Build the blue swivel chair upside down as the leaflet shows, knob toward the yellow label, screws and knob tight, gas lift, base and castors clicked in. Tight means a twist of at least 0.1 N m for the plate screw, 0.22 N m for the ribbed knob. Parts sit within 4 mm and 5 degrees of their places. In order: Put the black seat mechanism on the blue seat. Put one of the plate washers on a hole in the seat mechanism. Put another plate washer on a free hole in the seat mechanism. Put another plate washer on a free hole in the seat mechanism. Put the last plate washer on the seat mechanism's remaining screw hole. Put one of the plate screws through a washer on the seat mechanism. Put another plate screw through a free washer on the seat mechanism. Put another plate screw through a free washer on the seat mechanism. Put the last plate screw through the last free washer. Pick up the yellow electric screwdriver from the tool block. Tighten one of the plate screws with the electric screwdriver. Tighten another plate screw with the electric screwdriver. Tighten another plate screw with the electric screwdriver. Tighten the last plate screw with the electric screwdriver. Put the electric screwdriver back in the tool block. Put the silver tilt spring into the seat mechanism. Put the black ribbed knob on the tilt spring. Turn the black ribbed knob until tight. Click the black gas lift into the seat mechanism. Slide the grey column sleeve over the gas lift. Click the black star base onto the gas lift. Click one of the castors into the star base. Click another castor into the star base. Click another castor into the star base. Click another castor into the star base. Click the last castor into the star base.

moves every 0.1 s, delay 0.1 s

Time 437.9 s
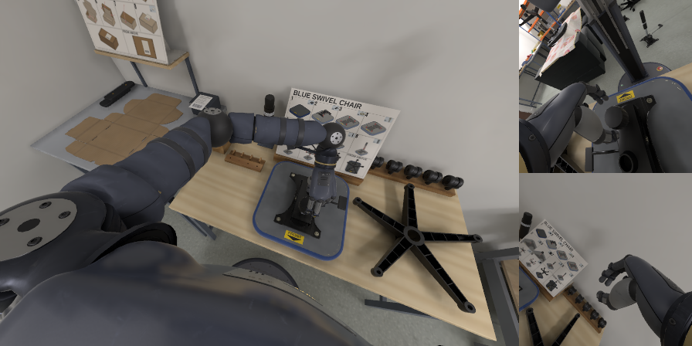C557 R632549304501594534501466594017t515531624i523562625m506563625r490540566l479539560e636550195 L543633309501600500511500599065t515494624i524413625m506413626r490460566l478460559e472575330 E521557

L500494500
hold
L500500500
hold
Lt505498501i500496500m500499500
Lt531481499i501484498m500489500r500501505l501500501
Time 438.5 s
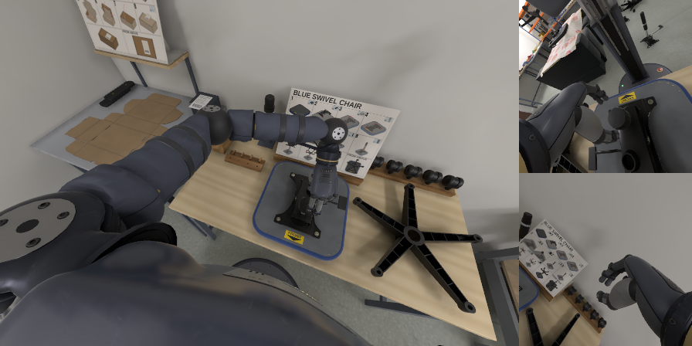C557 R632549304501594534501466594017t515531624i523562625m506563625r490540566l479539560e636550195 L543630308501600500511500599065t515494624i524413625m506413626r490460566l478460559e472574331 E521557

Lt552456487i502461487m500467498r498491535l500500517
Lt548435468i502456478m499447486r494449554l493479541
Lt517427455i501467479m498453481r493405530l482436536
Lt491445463i501484487r494412499l478420506
